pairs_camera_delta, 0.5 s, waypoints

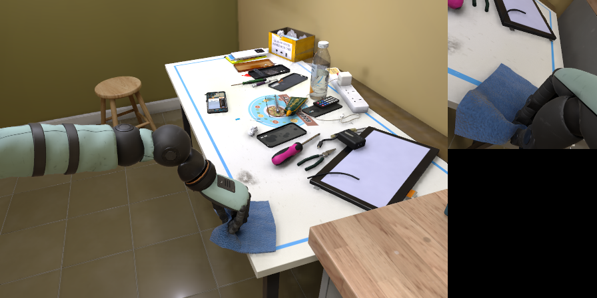R 13 154 760, -1 82 57, 100 -2 5, 0, tips 14 39 125, 21 50 125, 5 48 126, -11 47 122, -28 48 110. Camera 586, -6 -82 -57

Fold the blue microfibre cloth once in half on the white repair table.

position x=+4 y=-6 z=-8 rotation rx=-0.6 ry=-3.1 rz=+3.6 thumb thumb_x=+3 thumb_y=+17 thumb_z=-6 index index_x=-1 index_y=-9 index_z=-4 middle middle_x=+0 middle_y=-6 middle_z=-3 ring ring_x=+0 ring_y=+0 ring_z=+0 little little_x=+0 little_y=+0 little_z=+0
